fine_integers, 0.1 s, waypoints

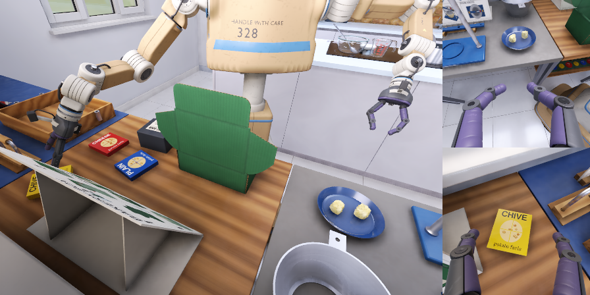R 432 -683 884, 35 -50 -79, -82 -57 0, 126, tips 0 -74 146, 0 74 147. L 344 389 942, 59 -41 -70, -57 -82 0, 36, tips 0 27 146, 0 -25 146. Base. Camera 937 -177 1319, -79 3 -61, 2 100 2
43172,-68290,88364,24096,-12566,8220,12610,0,-7439,14610,0,7372,14669,34355,38855,94242,25722,-8105,10846,3570,0,2695,14601,0,-2535,14609,0,0,0

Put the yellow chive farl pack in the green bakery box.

44874,-69002,84413,24108,-12385,8222,11623,0,-6658,14631,0,6529,14694,34354,38807,94249,25623,-8098,10850,3520,0,2654,14549,0,-2568,14616,8,-4,3
